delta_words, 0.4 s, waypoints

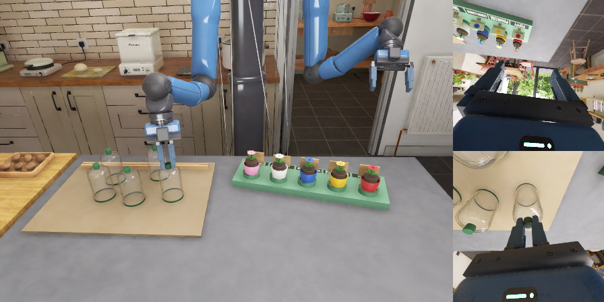R -189 469 754, 5 97 -26, 98 0 19, 18. L 513 326 948, -18 67 -72, 97 0 -24, 94. Base. Camera 1487, -2 50 87, 100 4 0

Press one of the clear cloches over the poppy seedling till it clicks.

R right 8 up 10 ccw 1 close 9 L right 0 B500500500
